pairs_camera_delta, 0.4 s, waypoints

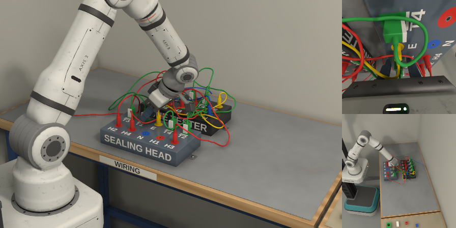R -73 6 1685, -51 62 60, -49 36 -79, 40. Base. Camera 805, 2 -90 -43

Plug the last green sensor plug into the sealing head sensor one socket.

position x=+15 y=-35 z=-25 rotation rx=+0.0 ry=+0.0 rz=-0.1 | base forward=+0 left=+0 turn_left=+0.0
